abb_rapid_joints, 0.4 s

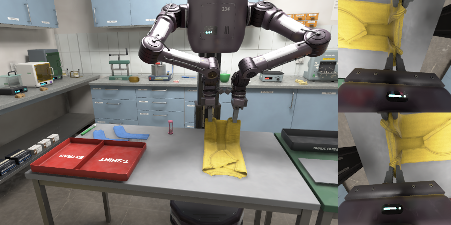R joints 60 20 -112 114 -67 -40 99, 216 -28 126, 1 5 -100, 99 -14 0, 7. L joints 59 36 -110 118 -62 -39 68, 234 92 127, 0 -6 -100, -99 14 0, 8. Torso joints 931. Base. Camera 1246 -194 509, -95 -4 -32, -4 100 -2
T_ROB_R: MoveAbsJ [59.6,19.7,-112.5,113.6,-66.9,-40.1,98.6], vmax, fine, tool0;
T_ROB_R: g_MoveTo 7.4;
T_ROB_L: MoveAbsJ [58.8,35.8,-110.2,118.4,-62.0,-39.3,67.6], vmax, fine, tool0;
T_ROB_L: g_MoveTo 7.7;
Set_torso [931.2];
Set_base [0.0,0.0,0.0];

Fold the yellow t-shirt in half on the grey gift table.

T_ROB_R: MoveAbsJ [64.3,22.6,-109.2,112.4,-67.9,-33.6,94.7], vmax, fine, tool0;
T_ROB_R: g_MoveTo 6.3;
T_ROB_L: MoveAbsJ [63.0,34.3,-106.0,114.7,-66.1,-32.4,67.3], vmax, fine, tool0;
T_ROB_L: g_MoveTo 6.6;
